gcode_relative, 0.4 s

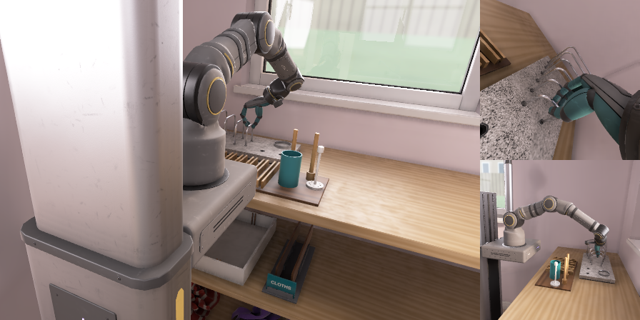R 589 81 94, 11 14 -98, -4 99 13, 10, tips 13 27 104, 18 49 104, 4 49 101. Base. Camera -441 -301 388, 86 35 -37, 39 -92 6

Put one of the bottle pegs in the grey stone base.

G91 G1 X0.2 Y0.5 Z13.5 A0.0 B0.0 C0.0 S12.2
M100 (thumb) -1.3 0.6 0.5
M100 (index) 0.2 2.7 2.1
M100 (middle) 0.0 1.2 2.7
